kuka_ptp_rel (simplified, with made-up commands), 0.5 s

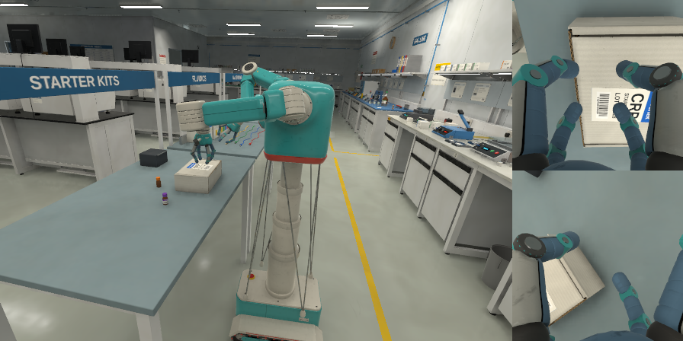R joints 100 63 -124 144 25 -69 -55, 396 -248 185, 64 -1 -77, -77 2 -64, 49, tips 0 -31 123, 96 0 109, 0 31 123, -96 0 109. L joints 77 31 -77 99 81 -84 -52, 410 61 153, 1 0 -100, 71 70 0, 51, tips 0 32 123, 32 0 123, 0 -32 123, -32 0 123. Torso joints 564. Base. Camera 45 1132 538, 10 -93 -36, -99 -13 4

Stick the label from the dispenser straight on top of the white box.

R: PTP_REL {A1 0.05, A2 0.06, A3 -0.01, A4 -0.05, A5 0.05, A6 0.11, A7 -0.07}
R: GRIP(49.3)
L: PTP_REL {A1 -2.33, A2 16.67, A3 2.51, A4 11.93, A5 2.78, A6 -0.37, A7 -4.88}
